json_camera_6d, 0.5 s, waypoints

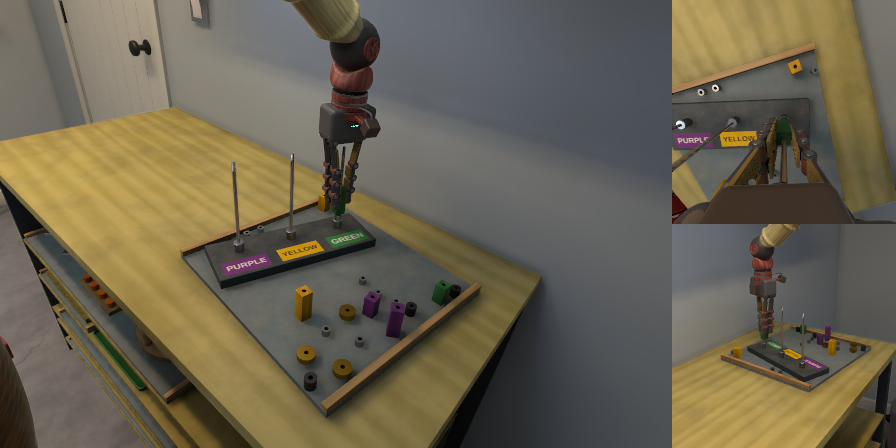R 8 -59 803, -8 84 54, 87 -20 45, 19. Base. Camera 496, 8 -83 -54
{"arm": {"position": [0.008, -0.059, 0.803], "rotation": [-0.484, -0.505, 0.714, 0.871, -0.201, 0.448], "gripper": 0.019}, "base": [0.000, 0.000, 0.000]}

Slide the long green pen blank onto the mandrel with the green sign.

{"arm": {"position": [0.007, -0.056, 0.805], "rotation": [-0.484, -0.505, 0.714, 0.871, -0.199, 0.450], "gripper": 0.034}, "base": [0.000, 0.000, 0.000]}
